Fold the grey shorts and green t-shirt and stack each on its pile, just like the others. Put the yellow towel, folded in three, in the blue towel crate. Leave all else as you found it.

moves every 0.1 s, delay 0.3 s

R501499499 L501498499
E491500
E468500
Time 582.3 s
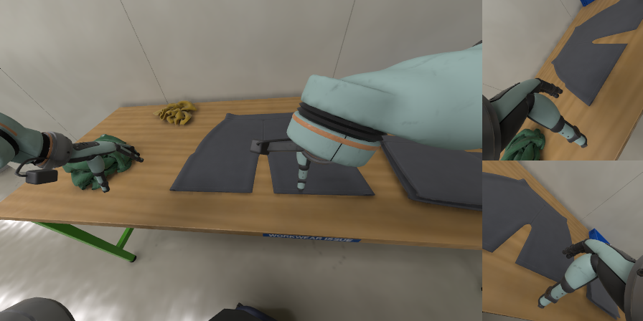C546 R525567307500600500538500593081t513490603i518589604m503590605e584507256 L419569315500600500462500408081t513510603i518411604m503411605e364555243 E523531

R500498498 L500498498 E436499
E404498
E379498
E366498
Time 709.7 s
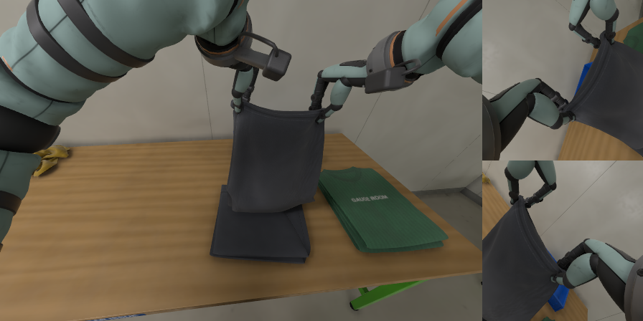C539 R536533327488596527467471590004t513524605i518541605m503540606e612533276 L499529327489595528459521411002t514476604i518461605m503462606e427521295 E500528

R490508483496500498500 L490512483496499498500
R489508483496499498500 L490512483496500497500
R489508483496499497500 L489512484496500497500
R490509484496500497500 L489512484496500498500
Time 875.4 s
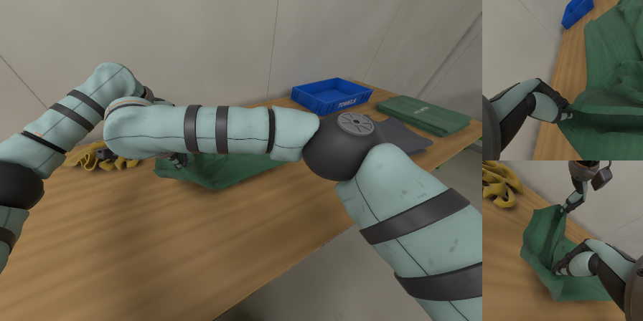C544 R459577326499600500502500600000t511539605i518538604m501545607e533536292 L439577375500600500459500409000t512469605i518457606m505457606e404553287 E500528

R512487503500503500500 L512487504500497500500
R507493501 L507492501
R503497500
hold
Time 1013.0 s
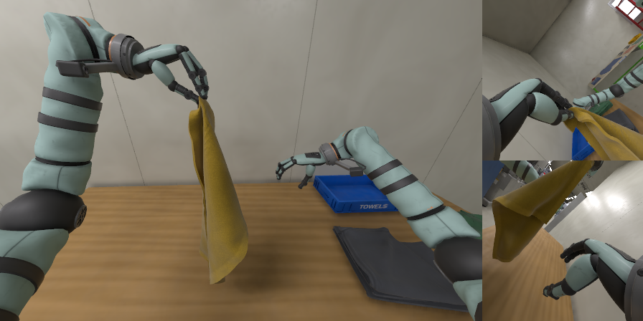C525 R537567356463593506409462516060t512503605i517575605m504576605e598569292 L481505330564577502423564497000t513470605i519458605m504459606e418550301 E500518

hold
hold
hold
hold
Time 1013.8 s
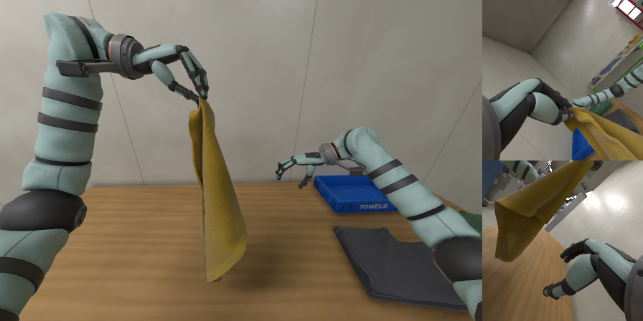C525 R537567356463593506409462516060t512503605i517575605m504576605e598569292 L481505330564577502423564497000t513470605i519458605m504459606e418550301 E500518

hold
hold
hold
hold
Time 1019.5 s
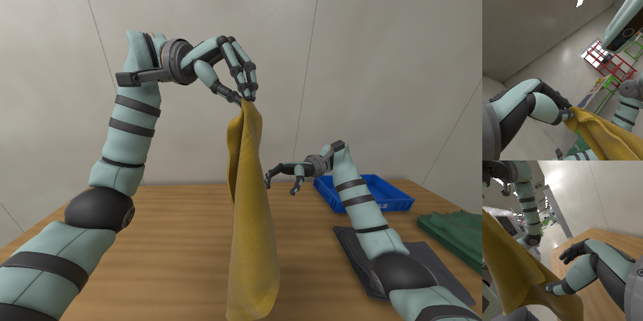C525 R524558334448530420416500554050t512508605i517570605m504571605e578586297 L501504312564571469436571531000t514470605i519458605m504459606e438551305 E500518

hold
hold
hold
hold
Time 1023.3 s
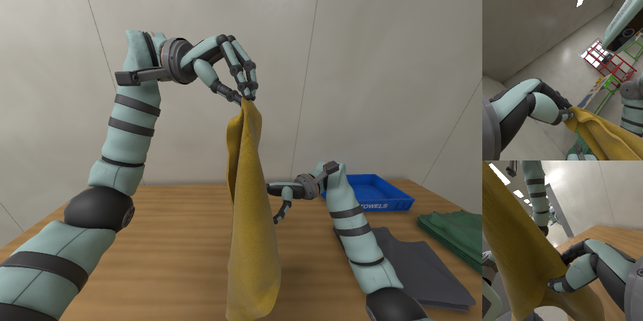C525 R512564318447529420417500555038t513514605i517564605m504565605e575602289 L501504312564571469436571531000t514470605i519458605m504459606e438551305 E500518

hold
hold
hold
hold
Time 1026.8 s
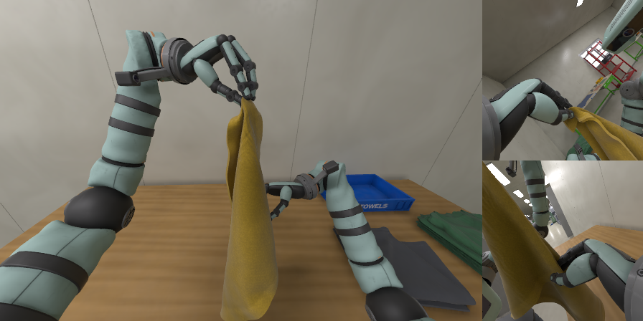C525 R512564318447529420417500555013t513526605i517551606m504554605e575602289 L501504312564571469436571531000t514470605i519458605m504459606e438551305 E500518

Rt500506499i500493498m500495500
Rt500507499i500493498m500495500
Rt500503499i500497499m500494499
Ri500498499m500494499
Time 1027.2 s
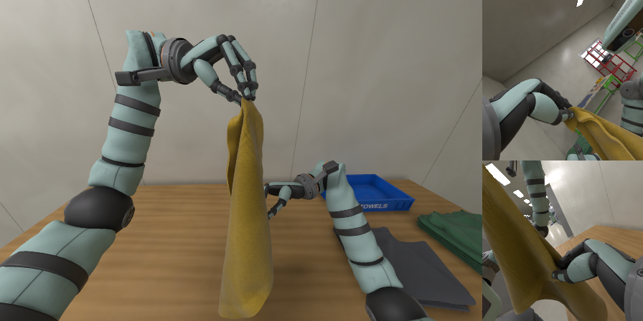C525 R512564318447529420417500555003t513531605i517545606m504548605e575602289 L501504312564571469436571531000t514470605i519458605m504459606e438551305 E500518

Rm500493499
Rt500507498i500496499m500499499
Rt501518494i499490496m500496497
Rt503529488i498483492m501493495
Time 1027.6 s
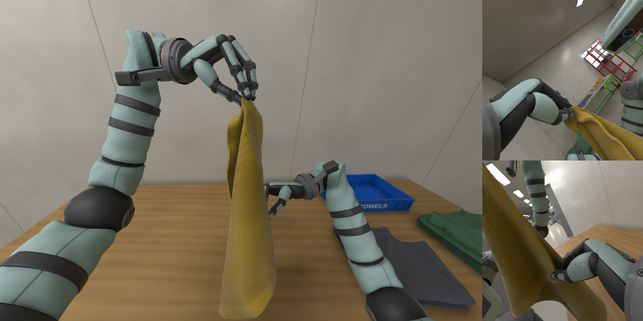C525 R512564318447529420417500555001t513529606i518543606m504544606e575602289 L501504312564571469436571531000t514470605i519458605m504459606e438551305 E500518

Rt504535483i497479489m501489494
R499499499
hold
hold
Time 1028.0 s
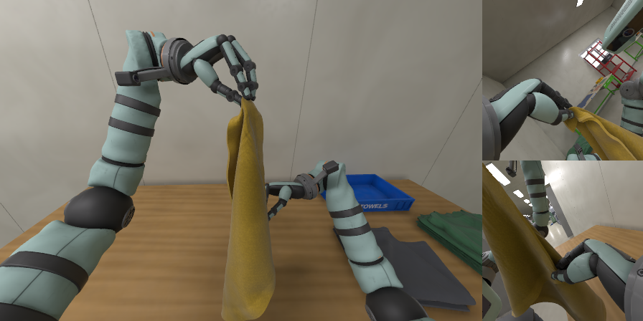C525 R512564318447529420417500555000t513530605i518542605m504544606e575602289 L501504312564571469436571531000t514470605i519458605m504459606e438551305 E500518

R499498499
hold
R499499499
hold
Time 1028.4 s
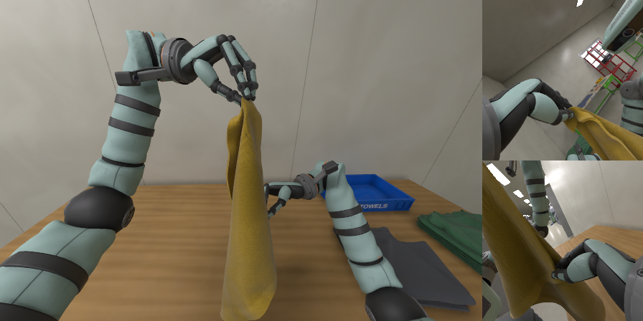C525 R512564318447529420417500555000t513531605i518541605m506544606e575602289 L501504312564571469436571531000t514470605i519458605m504459606e438551305 E500518

hold
R499498499
hold
R499499499
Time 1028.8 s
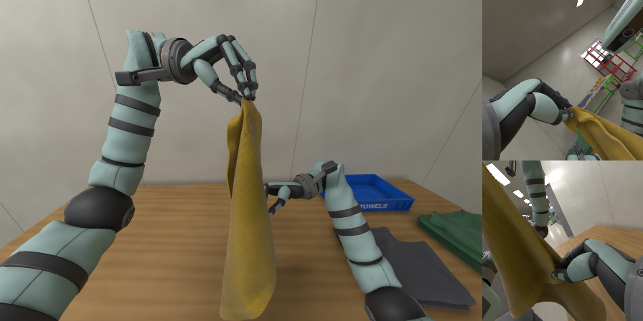C525 R512564318447529420417500555000t513531605i518541605m506544606e574602290 L501504312564571469436571531000t514470605i519458605m504459606e438551305 E500518

hold
hold
hold
hold
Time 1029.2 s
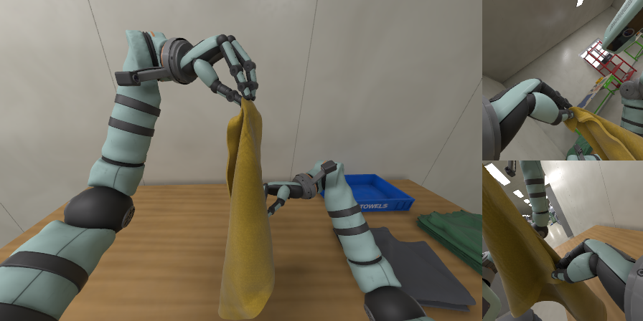C525 R511564318447529420416500555000t513531605i518541605m506544606e574602290 L501504312564571469436571531000t514470605i519458605m504459606e438551305 E500518

hold
hold
hold
hold
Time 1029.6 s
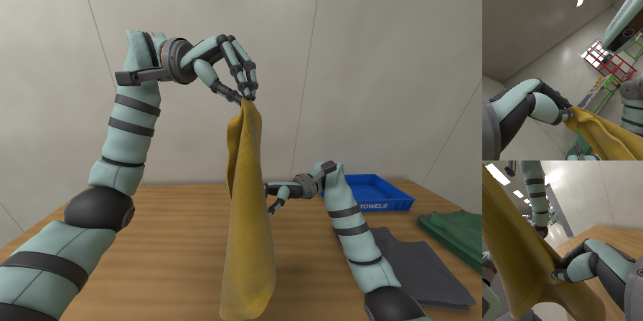C525 R511564318447529420417500555000t513531605i518541605m506544606e574602290 L501504312564571469436571531000t514470605i519458605m504459606e438551305 E500518

R505496503500502499500e500497501
R510494506501503499500
R515493508502504499500
R518493510502505498500
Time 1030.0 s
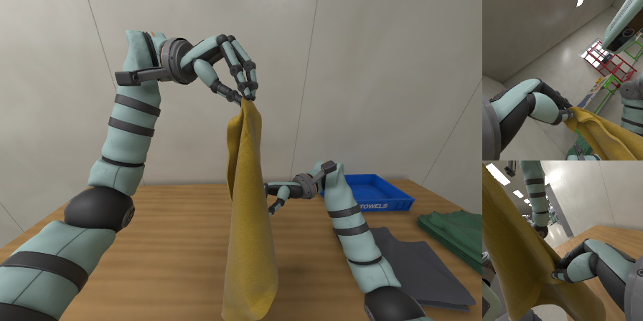C525 R512564318447530420417500555000t513531605i518541605m506544606e574602290 L501504312564571469436571531000t514470605i519458605m504459606e438551305 E500518

R519492511502506498500
R519491511502506498500
R519491511502506498500
R518492511502505499500e507491503
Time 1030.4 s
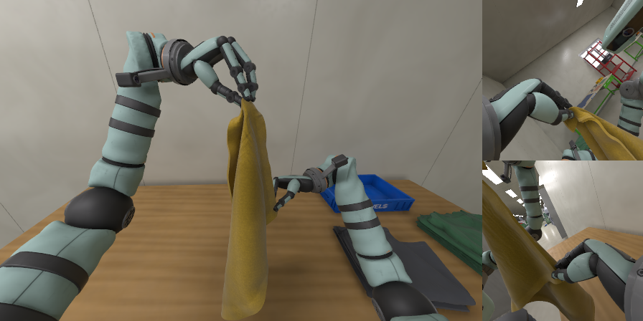C525 R519562323442533425421501561000t513531605i518541605m506544606e578599291 L501504312564571469436571531000t514470605i519458605m504459606e438551305 E500518

R516493509502504499500e505493503
R512494506501504499500e505494502
R506496503
hold
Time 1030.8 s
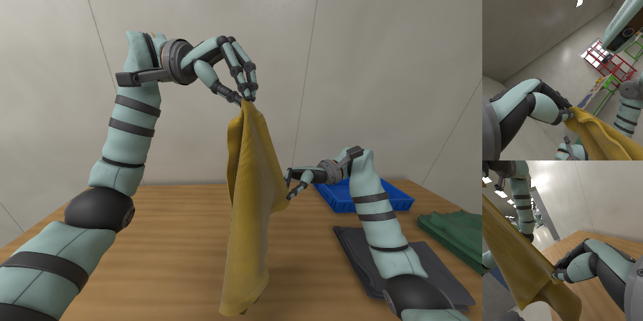C525 R527559329437536431426500568000t513531605i518541605m506544606e583594291 L501504312564571469436571531000t514470605i519458605m504459606e438551305 E500518

hold
hold
hold
hold
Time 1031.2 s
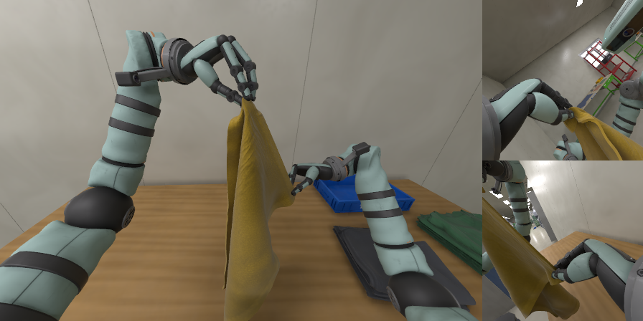C525 R529557331435537433428500570000t513531605i518541605m506544606e585593291 L501504312564571469436571531000t514470605i519458605m504459606e438551305 E500518

hold
hold
hold
hold
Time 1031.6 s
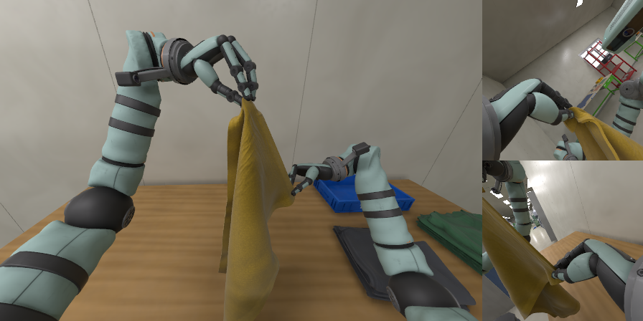C525 R529558331435537433428500570000t513531605i518541605m506544606e585593291 L501504312564571469436571531000t514470605i519458605m504459606e438551305 E500518

hold
hold
hold
hold
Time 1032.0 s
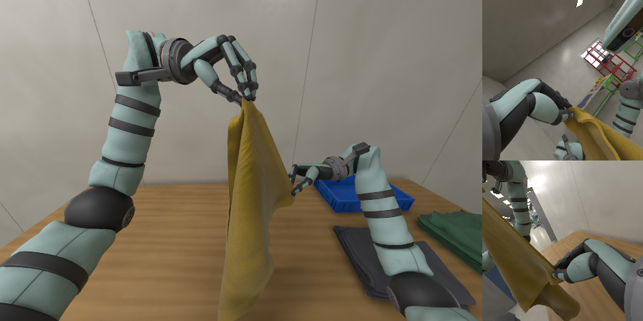C525 R529558331435537433428500570000t513531605i518541605m506544606e585593291 L501504312564571469436571531000t514470605i519458605m504459606e438551305 E500518

hold
hold
hold
hold
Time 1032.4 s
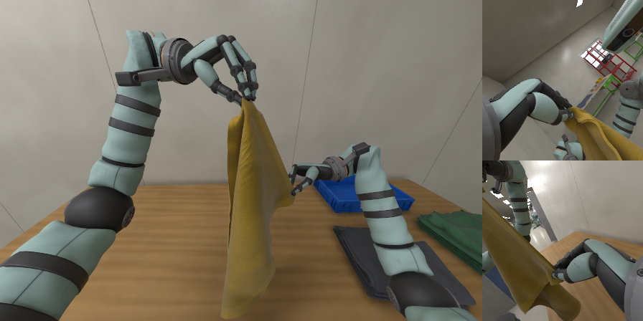C525 R529558331435537433428500570000t513531605i518541605m506544606e585593291 L501504312564571469436571531000t514470605i519458605m504459606e438551305 E500518

hold
hold
hold
hold
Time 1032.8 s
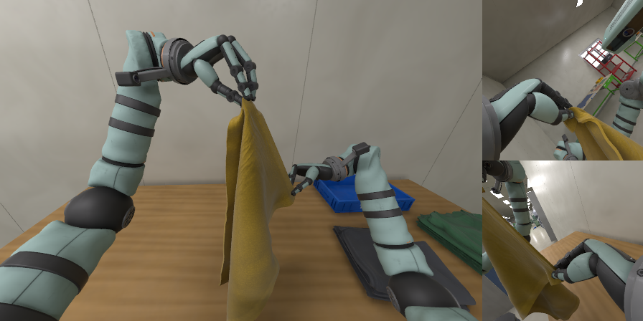C525 R529558331435537433428500570000t513531605i518541605m506544606e585593291 L501504312564571469436571531000t514470605i519458605m504459606e438551305 E500518

hold
hold
hold
hold
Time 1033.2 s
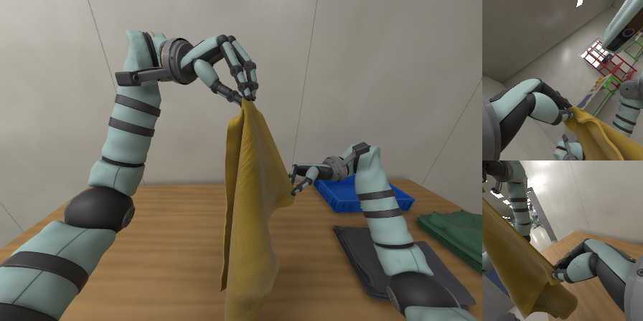C525 R529558331435537433428500570000t513531605i518541605m506544606e585593291 L501504312564571469436571531000t514470605i519458605m504459606e438551305 E500518

hold
hold
hold
hold
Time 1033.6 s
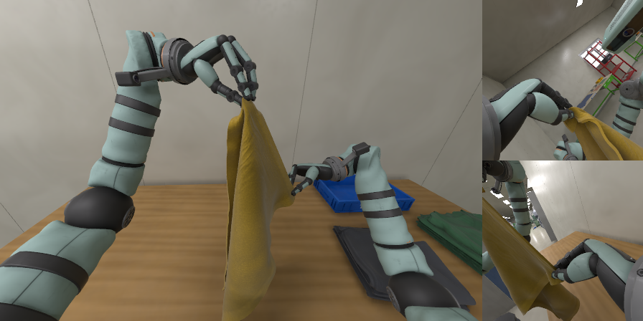C525 R529558331435537433428500570000t513531605i518541605m506544606e585593291 L501504312564571469436571531000t514470605i519458605m504459606e438551305 E500518

hold
hold
hold
hold
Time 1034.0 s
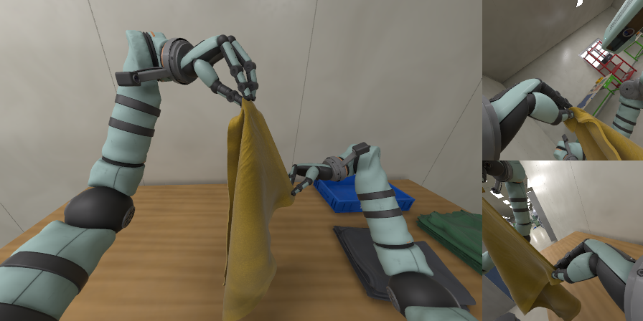C525 R529558331435537433428500570000t513531605i518541605m506544606e585593291 L501504312564571469436571531000t514470605i519458605m504459606e438551305 E500518

R500496500502501499500 L497498500500498500500
R500493502503503498500 L495497502500495500500
R499492502503503497500 L493496503500494500500
R499492502503503497500 L493496503500493500500
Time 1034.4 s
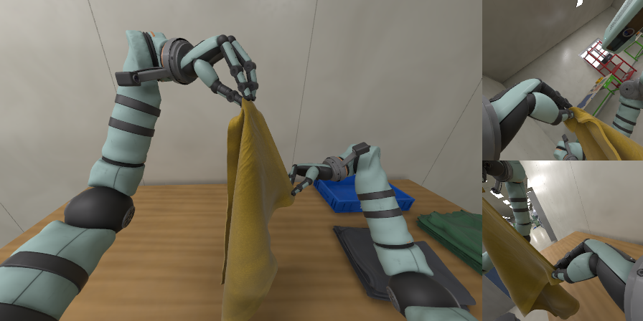C525 R529557331435537433428500570000t513531605i518541605m506544606e585593291 L501504312564571470436571530000t514470605i519458605m504459606e438551305 E500518

R499491503504504497500 L492496504499492501500
R499490504505504497500 L492496505499492501500
R499489504505504497500 L492496505500491501500
R499488505505505496500 L491496505500490501500
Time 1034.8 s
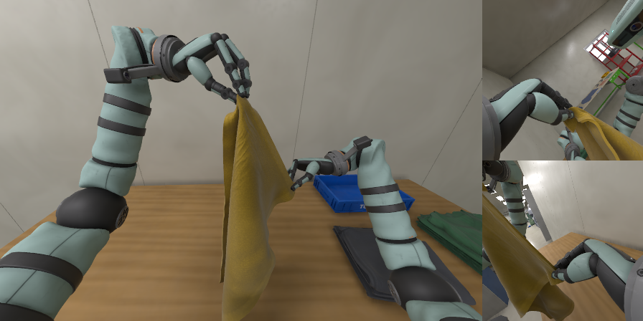C525 R529555333434543438432500573000t513531605i518541605m506544606e585590293 L499503315566571476433570523000t514470605i519458605m504459606e435551305 E500518

R499488505505506496500 L490496507499489500500
R499487505506506496500 L490496507499488500500
R499487506506506495500 L489496507499487501500
R499486506506506495500e495488506 L489497508499487501500
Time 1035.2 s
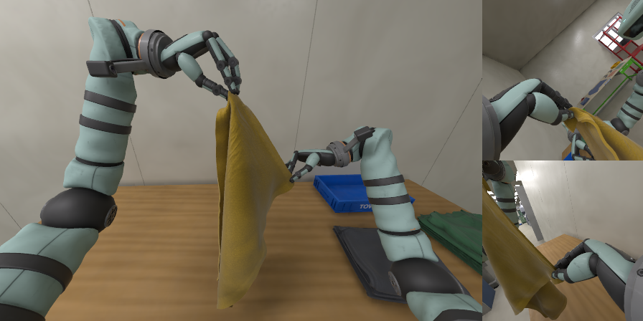C525 R529551336433551447437498578000t513531605i518541605m506544607e585586294 L495502318568572485429570513000t513470605i519458605m504459606e430551304 E500518

R500486506507507495500e494489506 L489498509500487501500
R499486506507507495500 L489498509500486501500
R499486506507506495500 L489498508499486501500
R500485505507506495500 L489499508499486502500
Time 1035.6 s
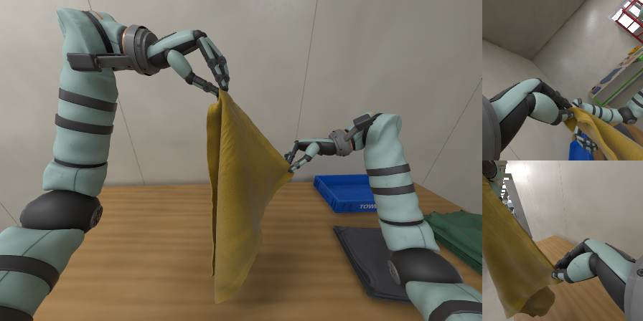C525 R529546339432561458444495583000t513532605i518541605m506545607e585581296 L491501323569572498428569497000t513470605i519458605m504459606e424551303 E500518

R500486505507507495500m498488493 L489499509499486502500
R499487506507507495500 L489499509500486501500e491500497
R499486506507507495500 L489499509500486501500e492501497
R499487506506507495500i497479489 L489499509499486501500
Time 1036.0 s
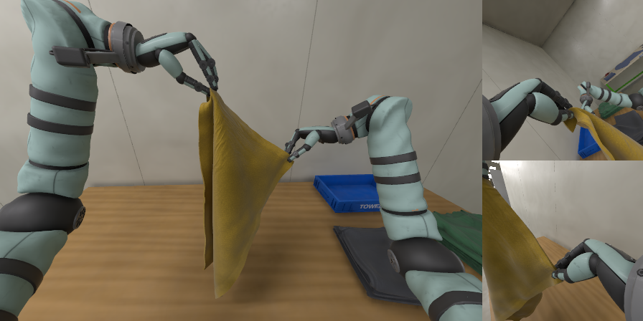C525 R529540343434570472452490587000t513532605i518541605m506545607e584575298 L486501328566574512428567481000t513470605i519458605m504459606e418550301 E500518

R499487506506506495500 L490499509499486501500
R499487506507506495500 L490500509499486501500
R499488505507507495500 L490500509500486501500
R499488505507507495500 L491500509500486501500
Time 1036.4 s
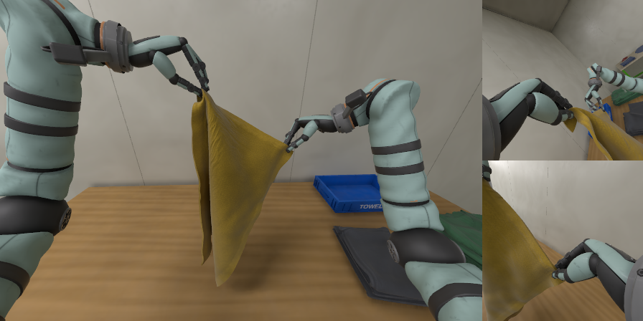C525 R529535347437577486460485591000t512532605i518541605m504545607e583570300 L481502333561575524433566465000t513470605i519458605m504459606e413550299 E500518

R499488505507507495500e491492504 L492501509499486501500
R498488506507507495500 L491502510499486501500
R497489506507506495500 L491503510499486502500
R497489505507506495500 L492503510499486502500
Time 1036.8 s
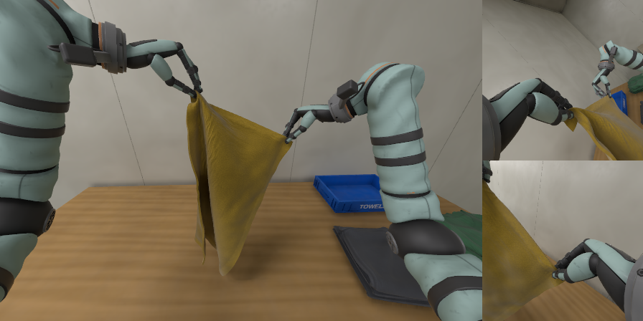C525 R529531351443582500468478592000t512532605i518541605m504545607e582565301 L476503339553576536442564450000t513470605i519458605m504459606e408548297 E500518

R497489505507507495500 L492504509500486501500
R497489505507507495500 L492505509500486501500
R497490505507506495500 L493505510499486501500e500501500
R497491505507506495500 L493505510499486501500e502499501
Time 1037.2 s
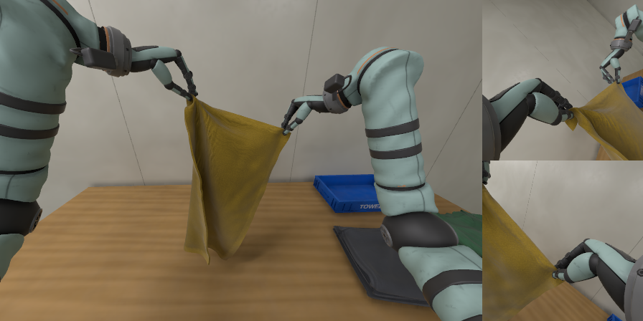C525 R527526354451586514475470592000t512532605i518541605m504545607e579562302 L472505344543578545452562438000t513470605i519458605m504458606e406546295 E500518

R497491505507507495500 L494505510499486502500
R496492505507507495500 L494504510499486502500
R496491505507507495500 L494504510500486501500
R496492505506506495500 L494505510500487501500
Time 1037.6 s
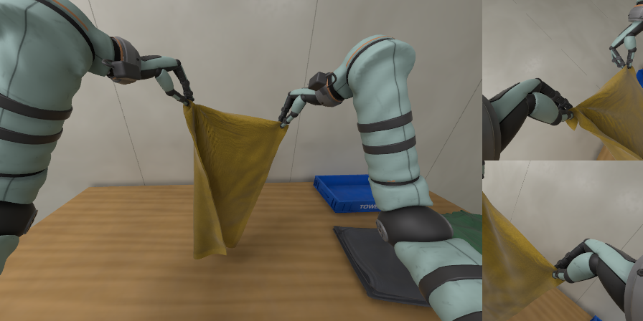C525 R526523358460587528482463591000t512532605i518541605m504545607e576558303 L469508350531579552466561428000t512470605i519458605m504458606e405546295 E500518

R496493505506506495500 L495504509499487502500
R496493505506506495500 L496504508499488502500
R496494504506505496500 L496504508500489501500
R496494503506505496500 L496504507500489501500
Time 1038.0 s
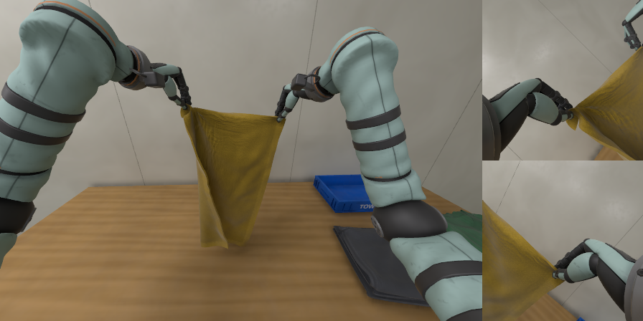C525 R524520361470587540487455589000t512533605i518541605m504545607e573556304 L465511355518580557480559422000t512470605i519459605m504458606e405544295 E500518

R497494503505505497500 L497503506499490501500
R497495503504504497500 L497503506499491501500
R497496503504503497500 L497503506500492501500
R498496502504503497500 L498502505500493501500
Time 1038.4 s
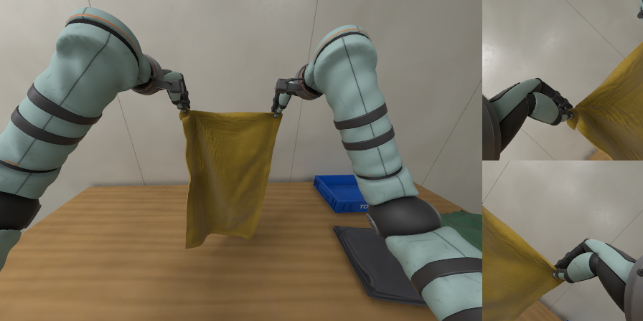C525 R523517364479585549491448585000t512533605i518541605m504545607e570554304 L463513359507581558493558419000t512470605i519459605m504458607e407542295 E500518

R498496502503503498500 L498502504500493501500
R498497501503503498500 L498501502500494501500
L499500500
L500499499500499500500
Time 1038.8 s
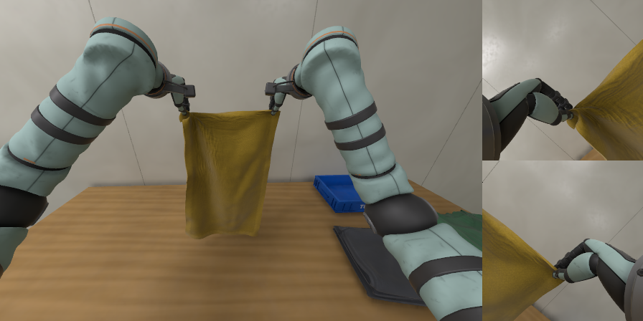C525 R521516366486582555493444583000t512533605i518541605m504545607e569553304 L462515362500582558502558418000t512470605i519459605m504458607e410541296 E500518

R501498498
hold
hold
hold
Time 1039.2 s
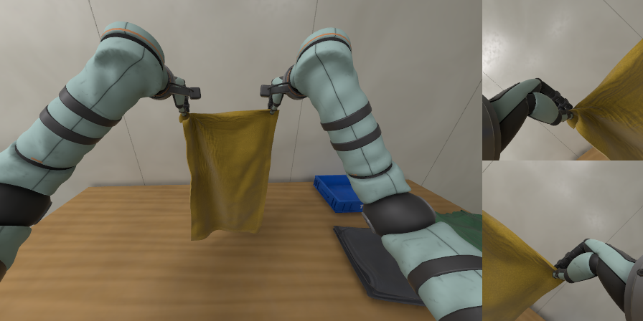C525 R521516367488581557494442581000t512533605i518541605m504545607e568553304 L461516363497582557506558418000t512470605i519459605m504458607e411541297 E500518

hold
hold
hold
hold
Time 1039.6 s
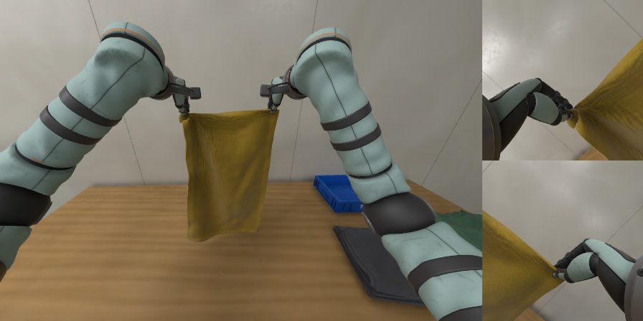C525 R521516367488581557494442581000t512533605i518541605m504545607e568552304 L461516363497582557506558418000t512470605i519459605m504458607e411541297 E500518

hold
hold
hold
hold
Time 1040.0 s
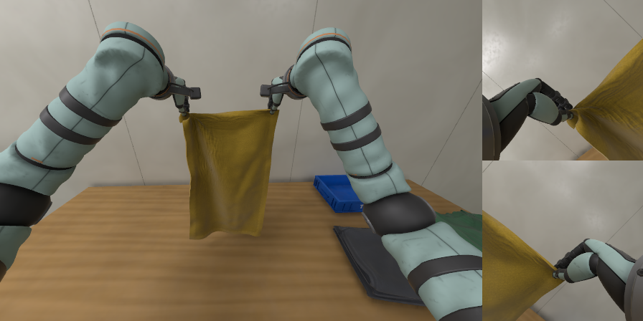C525 R521516367488581557494442581000t512533605i518541605m504545607e568552304 L461516363497582557506558418000t512470605i519459605m504458607e411541297 E500518

hold
hold
hold
hold
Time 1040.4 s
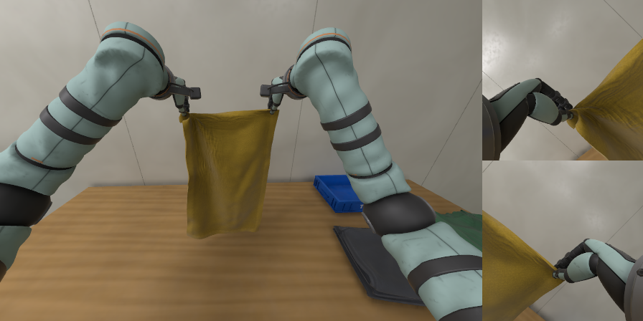C525 R521516367488581557494442581000t512533605i518541605m504545607e568552304 L461516363497582557506558418000t512470605i519459605m504458607e411541297 E500518

hold
hold
hold
hold
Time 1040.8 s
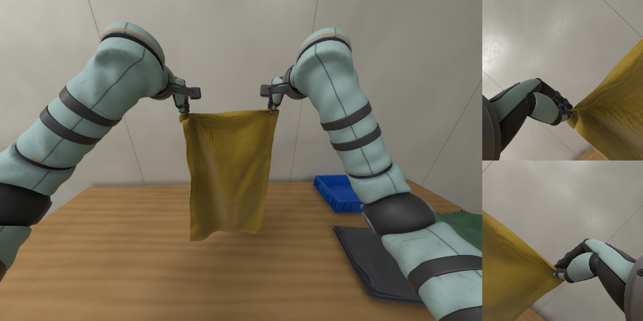C525 R521516367488581557494442581000t512533605i518541605m504545607e568552304 L461516363497582557506558418000t512470605i519459605m504458607e411541297 E500518

hold
hold
hold
hold
